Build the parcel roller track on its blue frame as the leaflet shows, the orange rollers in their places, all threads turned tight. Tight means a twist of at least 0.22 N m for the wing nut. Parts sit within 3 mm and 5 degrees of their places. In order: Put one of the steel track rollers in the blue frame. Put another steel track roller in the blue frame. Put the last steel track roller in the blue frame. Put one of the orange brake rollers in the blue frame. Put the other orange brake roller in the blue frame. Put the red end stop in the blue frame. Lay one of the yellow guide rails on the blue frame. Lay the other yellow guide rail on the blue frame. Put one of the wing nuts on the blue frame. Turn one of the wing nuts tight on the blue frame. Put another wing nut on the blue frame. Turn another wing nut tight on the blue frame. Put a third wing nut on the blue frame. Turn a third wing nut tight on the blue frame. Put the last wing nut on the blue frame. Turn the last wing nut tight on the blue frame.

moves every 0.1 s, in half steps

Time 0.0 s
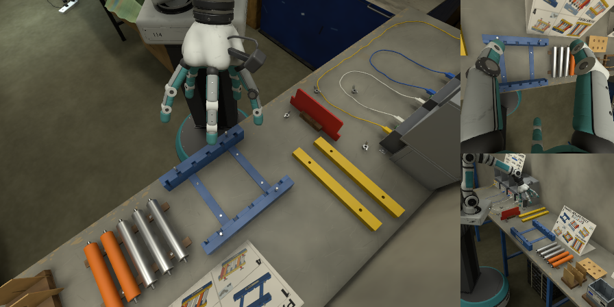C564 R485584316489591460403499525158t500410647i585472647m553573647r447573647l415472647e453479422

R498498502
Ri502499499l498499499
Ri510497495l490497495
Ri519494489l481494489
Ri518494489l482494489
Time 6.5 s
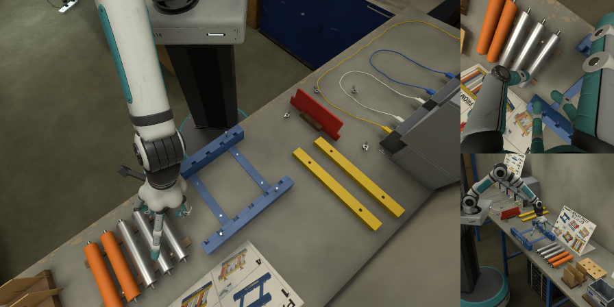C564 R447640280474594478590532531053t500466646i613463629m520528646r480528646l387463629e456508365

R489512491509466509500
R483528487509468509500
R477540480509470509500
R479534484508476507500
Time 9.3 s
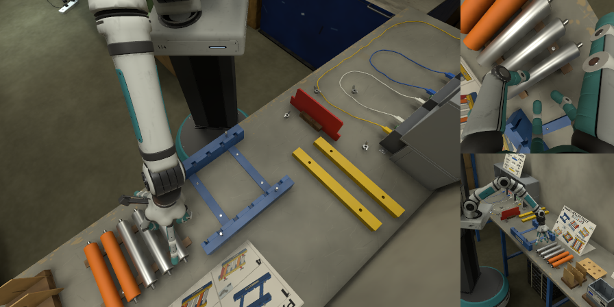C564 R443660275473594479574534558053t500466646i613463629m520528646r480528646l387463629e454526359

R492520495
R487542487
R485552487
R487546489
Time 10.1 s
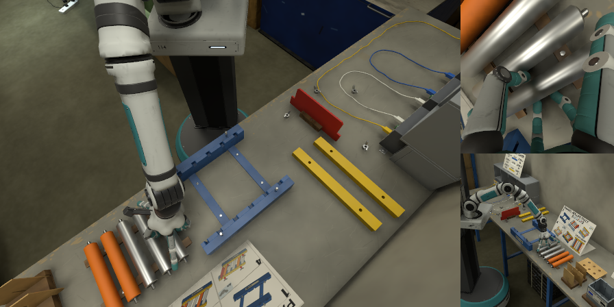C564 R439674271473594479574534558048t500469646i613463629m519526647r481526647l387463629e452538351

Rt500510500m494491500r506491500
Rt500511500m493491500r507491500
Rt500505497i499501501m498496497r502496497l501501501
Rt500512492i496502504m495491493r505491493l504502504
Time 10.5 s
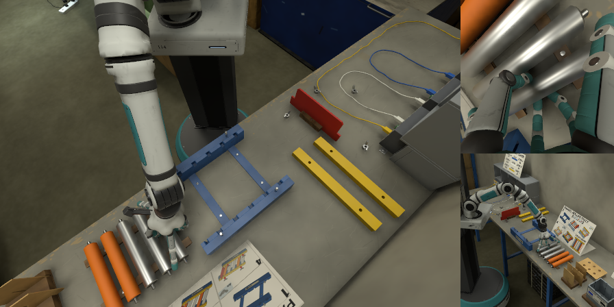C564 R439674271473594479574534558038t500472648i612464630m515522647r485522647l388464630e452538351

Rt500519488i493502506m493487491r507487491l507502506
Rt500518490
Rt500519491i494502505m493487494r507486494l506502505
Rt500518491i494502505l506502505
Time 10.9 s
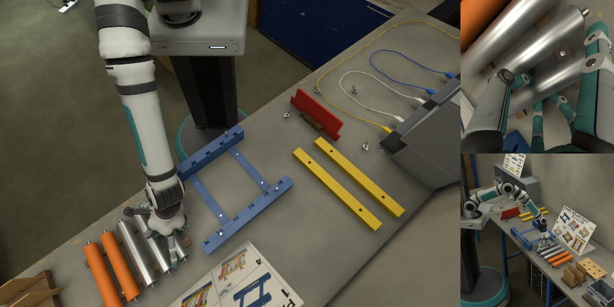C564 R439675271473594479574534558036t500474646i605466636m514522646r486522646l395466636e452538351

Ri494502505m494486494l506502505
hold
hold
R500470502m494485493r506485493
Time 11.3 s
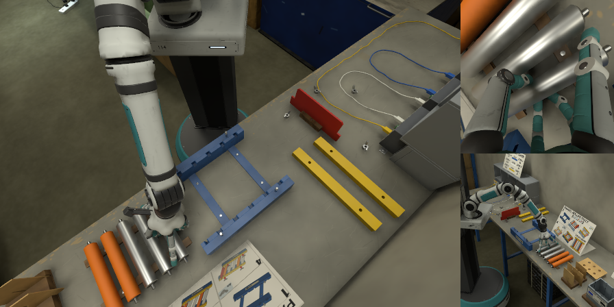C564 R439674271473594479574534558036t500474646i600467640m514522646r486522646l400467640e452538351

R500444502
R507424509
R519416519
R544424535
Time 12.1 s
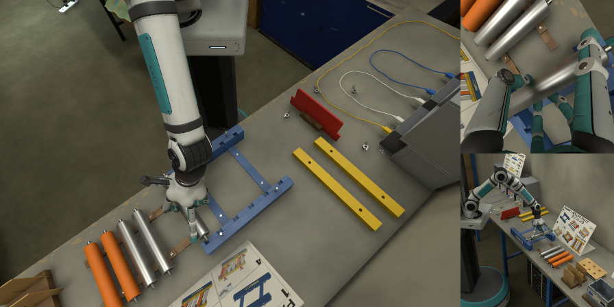C564 R459652287473594478574534558036t500474646i600467640m514522646r486522646l400467640e461518366

R581500568
R577508568
R570514559m496484493r504484493
R543528537
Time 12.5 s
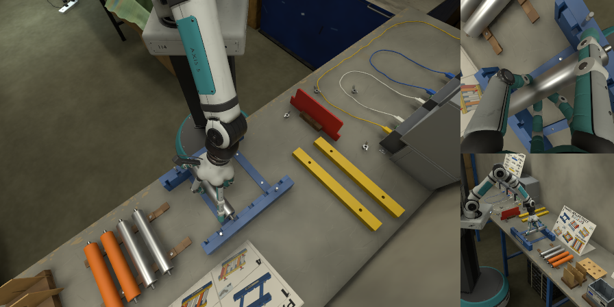C564 R475655300473594479574535558036t500474646i600467640m514521646r486522646l400467640e470515372

R515534513
R498524504
hold
hold
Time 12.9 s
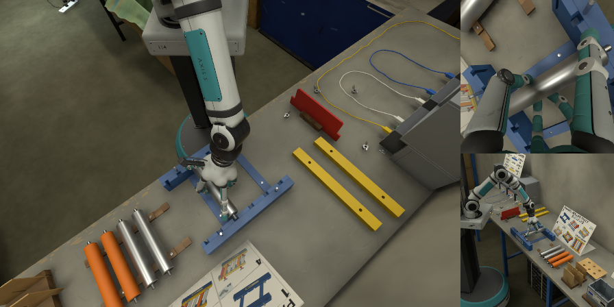C564 R476660301473594479574534558036t500474646i600467640m514521646r485521646l400467640e472518369

R500494502
R500498502
R500508500
R498518500
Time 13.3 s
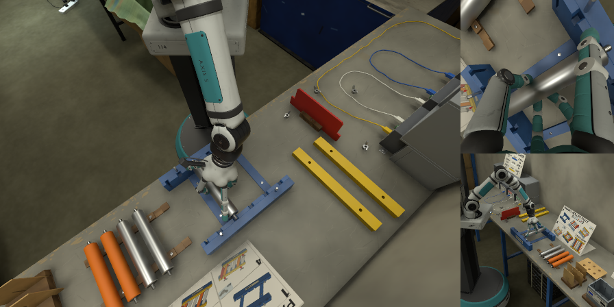C564 R476662301473594479574534558036t500474646i600467640m514521646r485521646l400467640e472519369

R498520500m497484493r503484492
R498516502
R498514504
R498514504
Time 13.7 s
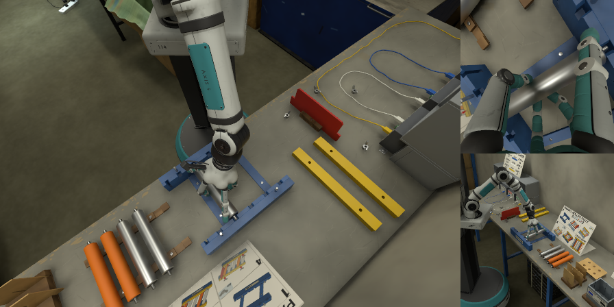C564 R476666301473594479574534558036t500473646i600467640m515521646r485521645l400467640e473522366

R498510502
hold
R500496502
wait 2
Rm498485494r502485494
R498498502t500510495m498492497r502492497
R498496502t500501500m499500500r501500500
Rt500499500m500501500r500501500
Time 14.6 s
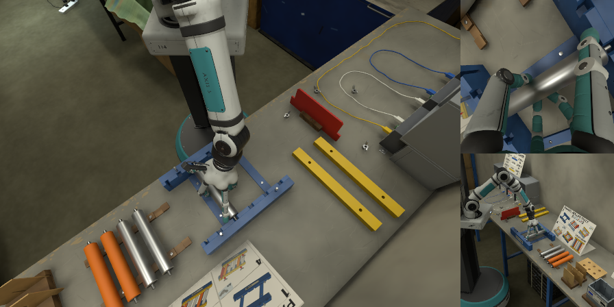C564 R476667301473594479574534558037t500472646i600467640m515521646r485521646l400467640e473523366

R500496502m501501500r499500500
R500496504t500500499r499500499
Rt500499499r499500499
Rt500496500i501500499m504504500r496504500l499500499
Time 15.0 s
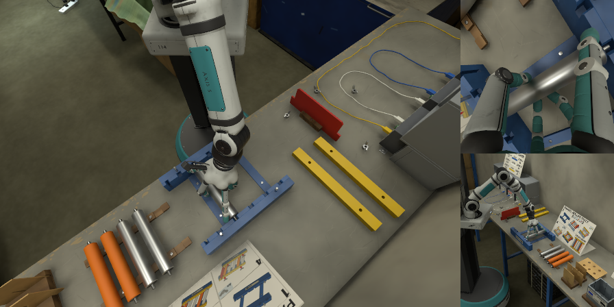C564 R476667301473594479574534558041t500470646i600467640m515523646r485523645l400467640e473522366

Rt500494500i507498495m505505500r495505501l493498495
Rt500496500i510497492l490497492
R498498502i508497493
Ri507498494l493498494
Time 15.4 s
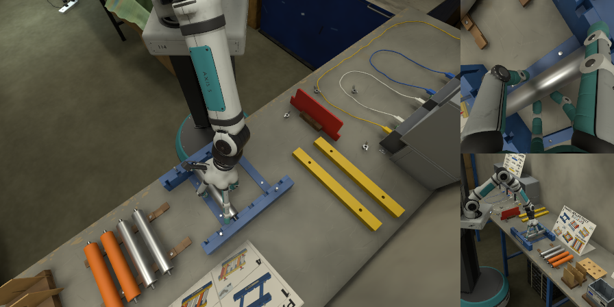C564 R476667301473594479574534558052t500465646i608465634m520527646r480527646l392465634e473522366

hold
R498500502i504499497l497499497
hold
R498498502
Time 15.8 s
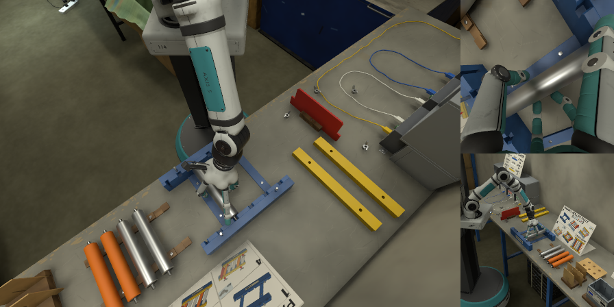C564 R476667301473594479574534558053t500465646i612464630m520528646r480527646l388464630e473523366

hold
R500494502i502499498
R504478506
R507458511
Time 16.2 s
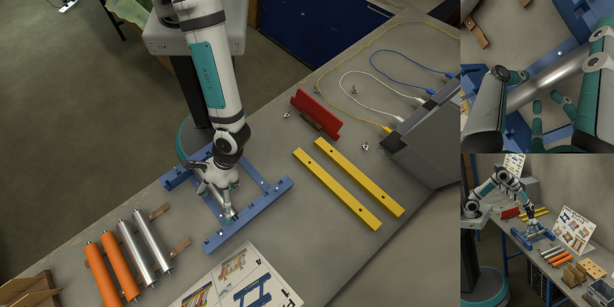C564 R477664301473594479574534558053t500465646i613463629m520528646r480527646l388464630e473521367

R500442506i500500499
R485436491
R456452469
R432472449
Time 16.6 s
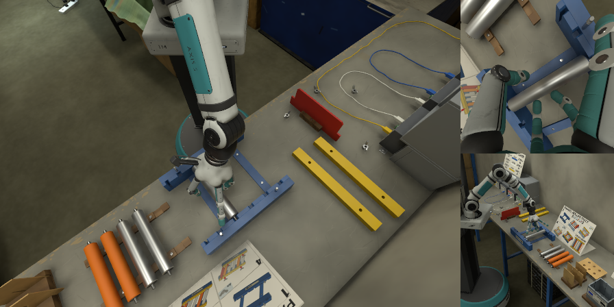C564 R471653297473594479574534558053t500465646i612464629m520528646r480527646l388464630e469515372

R420486440i500500501
R418492440
R420496440i500500501
R420496440
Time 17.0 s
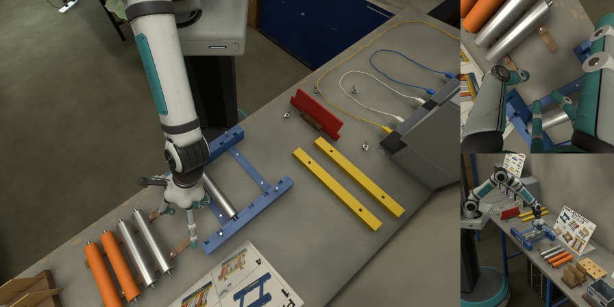C564 R454652283474594479574534558053t500465646i612463630m520528646r480527646l388464630e460518366

R418500440
R418502440i501500499
R424508442
R432514449
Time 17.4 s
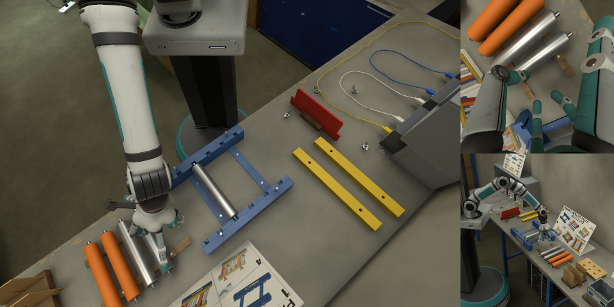C564 R437654270474594480574533558053t500465646i611464631m520528646r480527646l388464630e452525359

R452524466i502499498
R475530484
R490520495
Ri501500499
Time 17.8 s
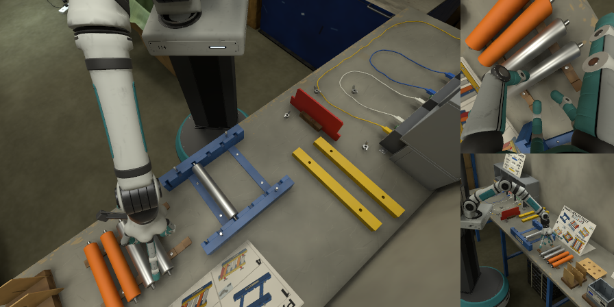C564 R432659266473594479574534558053t500465646i613463629m520528646r480527646l388464630e449531355

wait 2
R500498502
hold
R500498502i502499498
R500498502
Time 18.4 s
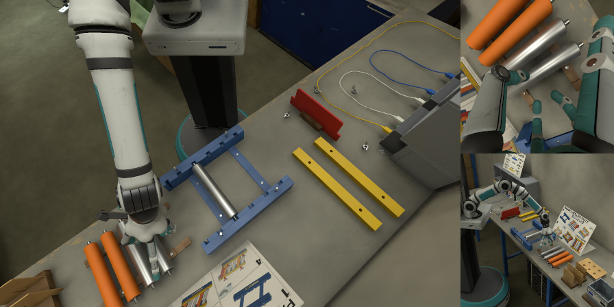C564 R432659266473594479574534558053t500465646i612464630m520528646r480527646l388464630e449531355

hold
Ri500500499
hold
R498502502
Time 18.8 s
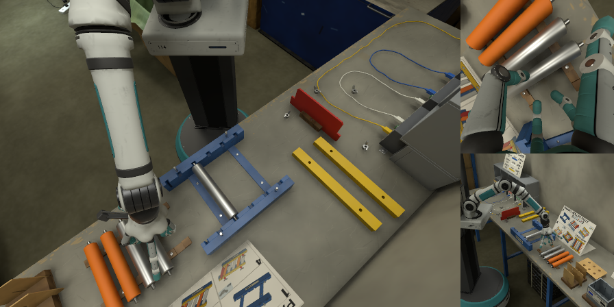C564 R432659266473594479574534558053t500465646i610464632m520528646r480527646l388464630e449531355

R492522497i504499497
R486542493500498500500i504499496
R483552491
R485550491i501500499
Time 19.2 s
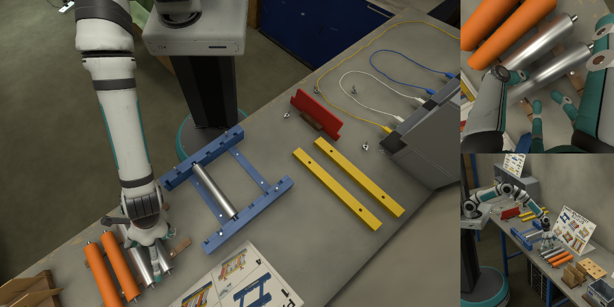C564 R430668264473594479573534559053t500465646i613464629m520528646r480527646l388464630e448537352

R486540493
R490528495t500501500r501499500
R494516498t500504500m497497500r503497500
R496506500t500508500m495494500r505494500
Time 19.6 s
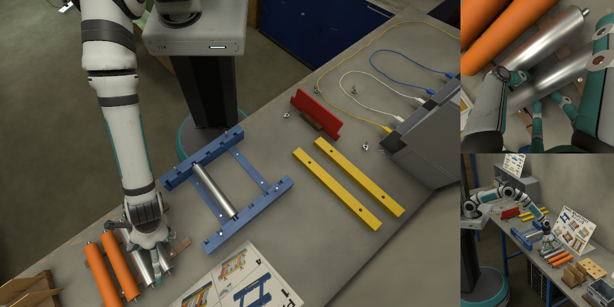C564 R428674263473594479573534559049t500467646i613464629m519526646r481526646l388464630e447543349

Rt500510500m494492500r506492500
Rt500511500m494491500r507491500
Rt500502499m499499499r501498499
Rt500509494i495501504m496494495r504493495l504501504
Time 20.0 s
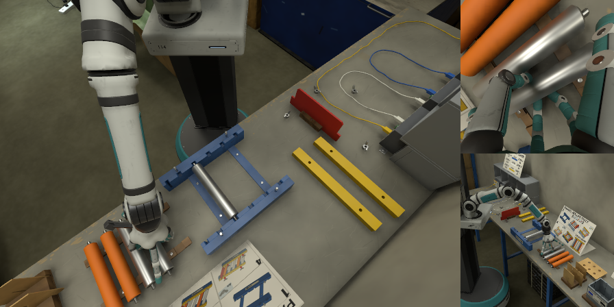C564 R428674263473594479573534559039t500472648i613464629m515522647r485522647l388464630e447543349

R498496502t500517490i494502505m493489492r507488492l506502505
R498476502t500519490i494502505m493488493r507487492l506502505
R500450502i494502505m493487494r507486493l506502505
R506428506t500518491i494502505l506502505
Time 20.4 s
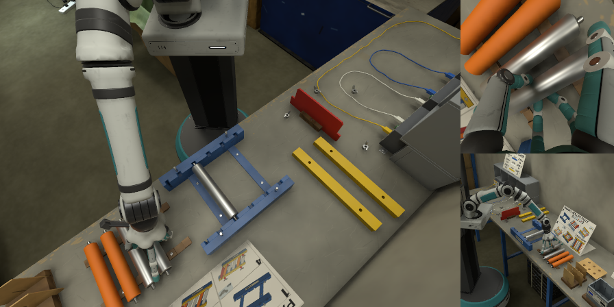C564 R428668263473594479573534559036t500473646i605466635m514522645r486522646l395466636e447540350

R515418515i494502504m494486494l506502505
R536426531i494502504l506502504
R557440546i493502504
R572460557i493502504r506485493
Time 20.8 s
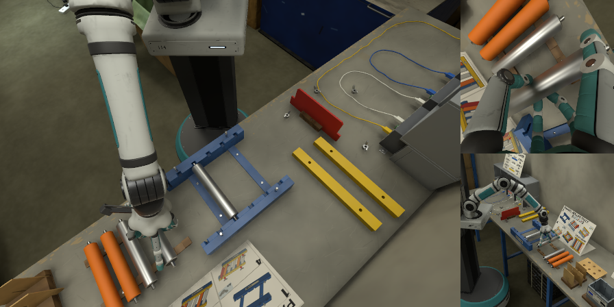C564 R438654270473594478573534559036t500473646i598468640m514522646r486522646l402468641e451527358

R578476562i493502504m495486493l504501502
R580488564i494502503l505502503
R578492564i495502503l505502503
R577496566i496501502r505485493l505501502
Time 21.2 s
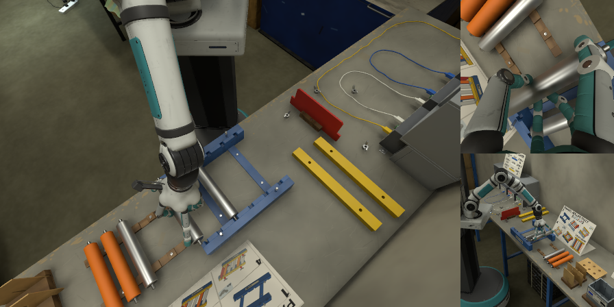C564 R455652284473594478573534559036t500473646i591471644m514522645r486521646l406470643e459519365

R577498566
R578496564m496486494l503501501
R578496564
R577498566
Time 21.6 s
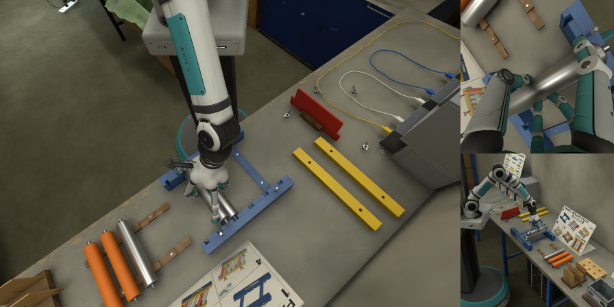C564 R473652298473594478573534559036t500473646i589471645m514521646r486521646l409470644e468514372

R578502564
R574508562m496485494r504484493l502501501
R562516555
R536528533
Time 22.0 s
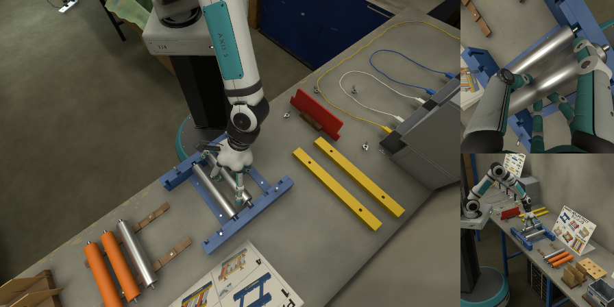C564 R488655310473594478573535559036t500473646i589471645m514521646r486521646l410471645e476513376

R511532511
R498520502
R498504502
Rm497485493r503483492
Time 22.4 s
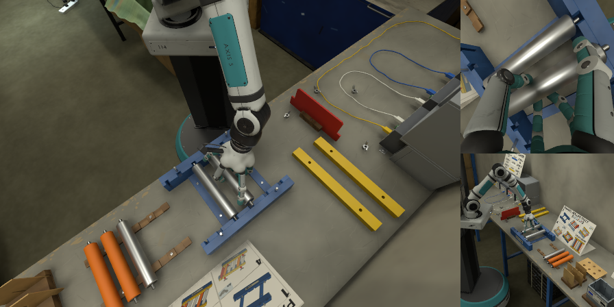C564 R488660310473594479573534559036t500473646i589471645m514521646r486521646l410471645e478516374

hold
hold
R498498502502502502500
R496502502
R496510502502502502500
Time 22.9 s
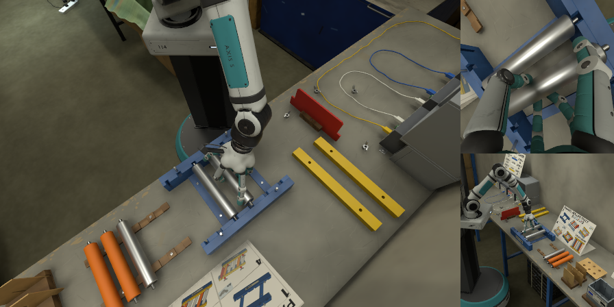C564 R488660310472594480574534559036t500473646i589471645m514521646r486521646l410470645e479517374

R498516502
R498516502
R498514502
R498514502m498484493r502483492
